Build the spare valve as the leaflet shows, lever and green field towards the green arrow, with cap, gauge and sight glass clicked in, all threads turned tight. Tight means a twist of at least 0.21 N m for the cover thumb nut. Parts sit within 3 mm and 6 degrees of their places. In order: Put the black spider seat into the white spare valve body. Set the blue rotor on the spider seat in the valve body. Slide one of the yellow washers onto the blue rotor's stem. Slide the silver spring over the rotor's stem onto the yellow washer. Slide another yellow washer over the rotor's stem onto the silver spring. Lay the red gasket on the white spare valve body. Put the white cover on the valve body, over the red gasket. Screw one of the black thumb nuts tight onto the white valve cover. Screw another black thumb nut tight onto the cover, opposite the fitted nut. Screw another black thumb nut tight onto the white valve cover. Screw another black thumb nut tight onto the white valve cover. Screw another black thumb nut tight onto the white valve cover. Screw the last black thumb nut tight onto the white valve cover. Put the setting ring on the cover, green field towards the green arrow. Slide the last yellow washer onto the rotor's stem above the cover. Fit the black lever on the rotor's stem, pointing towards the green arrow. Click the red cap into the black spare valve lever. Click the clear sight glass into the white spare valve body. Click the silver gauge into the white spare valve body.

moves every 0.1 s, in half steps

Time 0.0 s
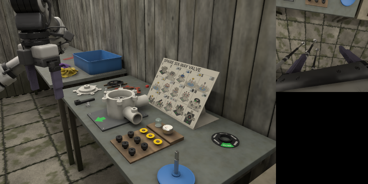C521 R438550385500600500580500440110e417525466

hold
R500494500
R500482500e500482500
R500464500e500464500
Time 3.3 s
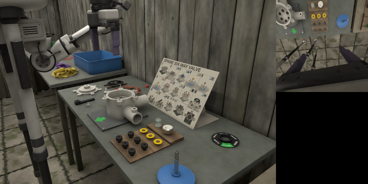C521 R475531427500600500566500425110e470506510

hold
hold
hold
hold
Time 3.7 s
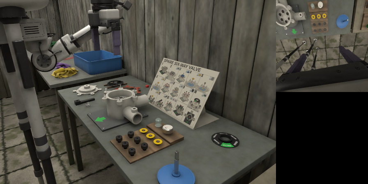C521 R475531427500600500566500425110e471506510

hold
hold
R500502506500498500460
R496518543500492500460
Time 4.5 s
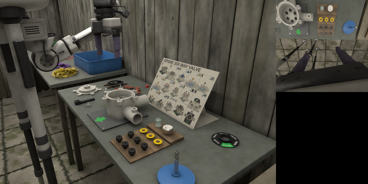C521 R473537443501600500574499432089e466512530

R488542606501480502500e432510608
R489542608502480501500e429516603
R488542606502480499500e419516598
R490542605500480500500e407514593
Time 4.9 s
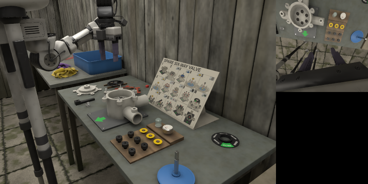C521 R471547468501600500583499445058e452516552

R490542605501480502500e401518588
R488542606501480502500e391510577
R488542606500480500500e390518566
R490540605502480499500e384514560
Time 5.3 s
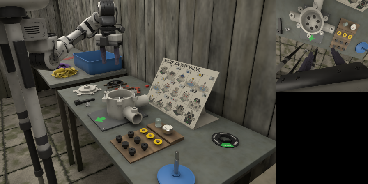C521 R468556490500600500590500457058e430519569

R491542607500480500500e381514548
R491542607501480502500
R488542606500480500500e390520529
R488542606502480499500e391510518
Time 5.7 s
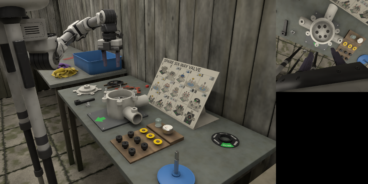C521 R466563509500600499595500469058e407523577

R488542606502480499500e399514512
R490540605500480500500
R491542607500480500500
R491542607502480499500
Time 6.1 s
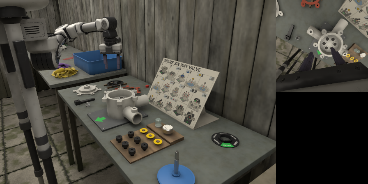C521 R464573533500600499599500484058e387529580

R488542606502480499500
R490540605502480499500
R490542605500480500500
R490542605500480500500
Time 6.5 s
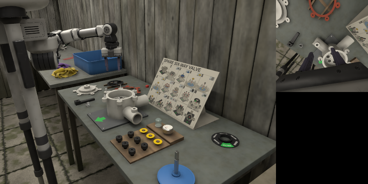C521 R462582555500600499600500498058e375536579

R488542606502480501500
R489540608502480501500
R491540607502480499500
R491542607499480498500
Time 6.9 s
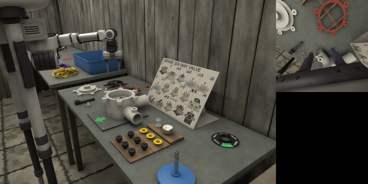C521 R459589574500600500599501511058e369541578

R490542605502480499500
R490542605502480499500
R492540605502480499500
R491542607500480500500
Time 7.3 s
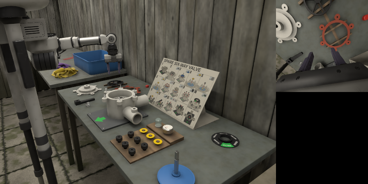C521 R457599598500600500596500526058e369545578

R491542607502480499500
R492542607502480499500
R492540605502480499500
R492540607502480499500
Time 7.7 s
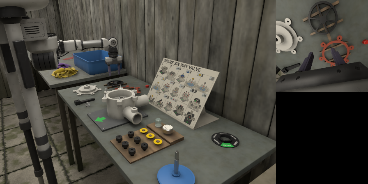C521 R454608620500600500592501540058e374549580

R492540607502480499500
R492542607502480499500
R495540600502482499500
R498524563502488499500
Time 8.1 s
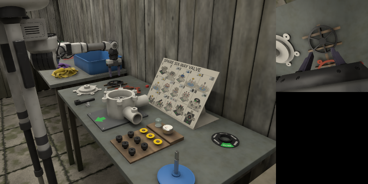C521 R452616639500600500586500551058e385553581

R503508524
hold
hold
hold
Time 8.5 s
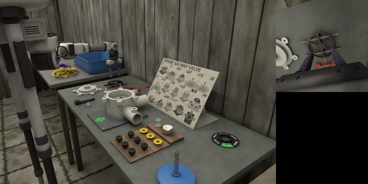C521 R452618645500600500584500554058e388553581

hold
hold
R500524500
R498550499
R498568499
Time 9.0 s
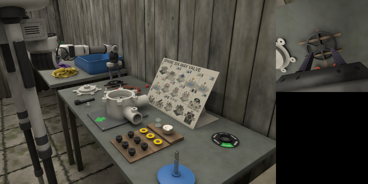C521 R452624644500600500584500554058e388555581

R496562499499498498500
R498544499
R498522501
R500508500
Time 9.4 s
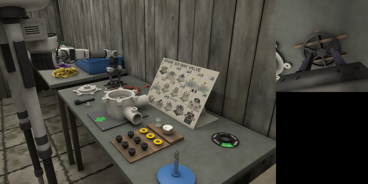C521 R451632644501600500584499555058e388560580

R500502500
hold
R500498500500500500478
hold
hold
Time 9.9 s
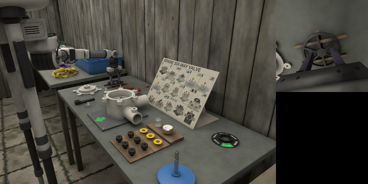C521 R451632644501600500584499555048e388560580

hold
hold
hold
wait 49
R503470489
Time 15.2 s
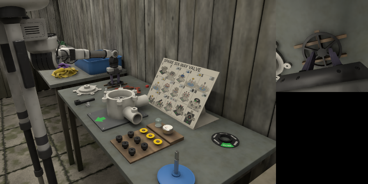C521 R451632644501600500584499555044e388560580

R505442474
R510430443e456472501
R513442412e447478497
R516450395e448484495
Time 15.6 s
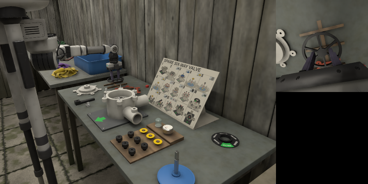C521 R453620634501600501584499555044e380555580

R517452390
R519452390498502501500
R517454390
R518454392
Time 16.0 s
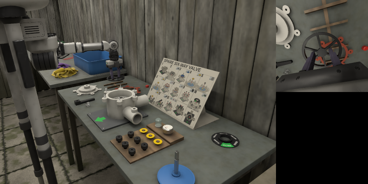C521 R457611612501600501584499554044e372551579

R517454390
R519452390
R519454390499500502500
R520452392e516482504
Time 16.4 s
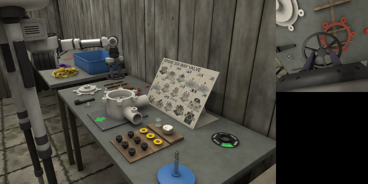C521 R460601590500600501584499554044e371546579

R520454392498500501500
R520454392
R519458390
R520468385
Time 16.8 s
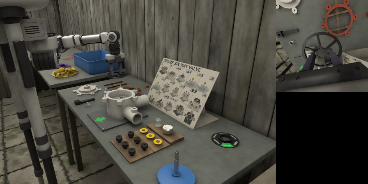C521 R464592568500600500584500554044e375542580

R519480384
R519492384
R519498384
R519500384
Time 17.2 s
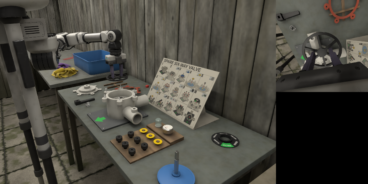C521 R468589544500600500584500554044e386538581

R519502384
R519512390
R515528406
R511548440e555526496
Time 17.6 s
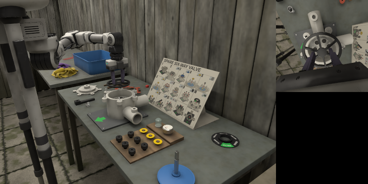C521 R472592522500600500584500554044e403536580

R505560474e529536498
R500544494
R499518498
hold
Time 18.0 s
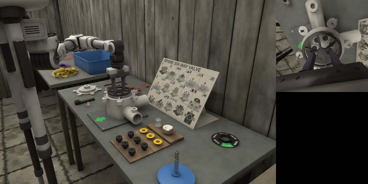C521 R472600518500600500584500554044e406541580

hold
hold
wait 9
R504506501501500502500
R507512502
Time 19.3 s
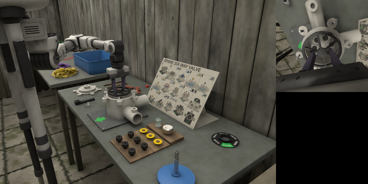C521 R473601518500600500584500554044e407541580

R507518502
R502518501
R500522500
R500526500
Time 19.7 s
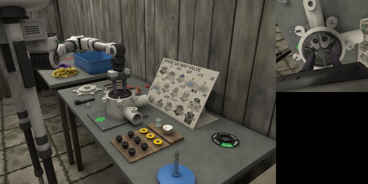C521 R473604519499600500584501554044e408543580

R500534500
R500538500
R500534500
R500526500
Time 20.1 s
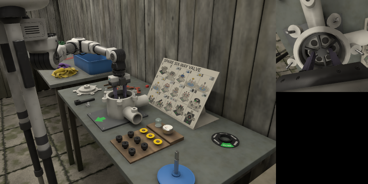C521 R473612519499600500584501554044e408546580

R500514500
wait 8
R500500500500500500510
hold
hold
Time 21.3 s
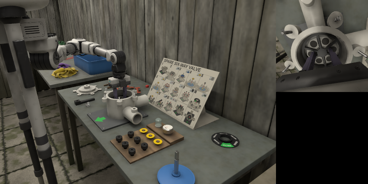C521 R473613519499600500584501554044e408547580

hold
hold
hold
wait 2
R500464500
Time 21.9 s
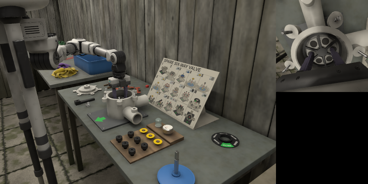C521 R473613519499600500584501554054e408547580

R500428500
R500408500
R498414501
R500444500
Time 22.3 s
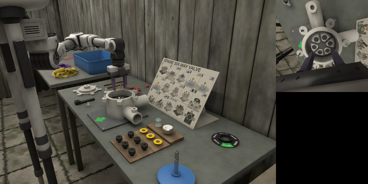C521 R473596519500600500584500554054e407539580

hold
hold
hold
B499499500
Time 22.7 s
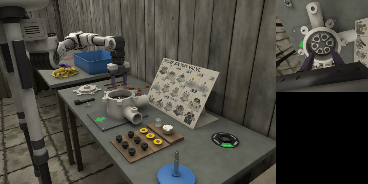C521 R473595519499600500584501554054e407537580

B495495500
B489487500
B481478500
B474470499
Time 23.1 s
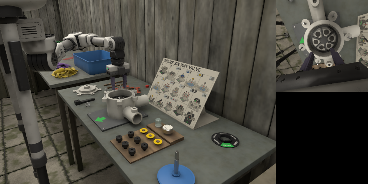C521 R473595513499600500584501554054e407537574

B469464499
B467461499
B467462500
B470466500
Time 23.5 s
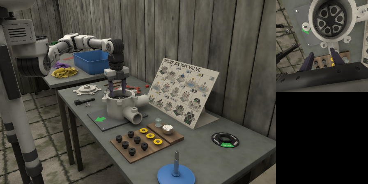C521 R473595490499600500584501554054e408537554

B476473500
B483481499
B492490499
hold
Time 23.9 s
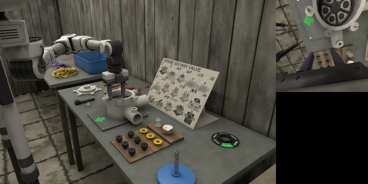C521 R473595480499600500584500554054e408537542

hold
hold
hold
hold
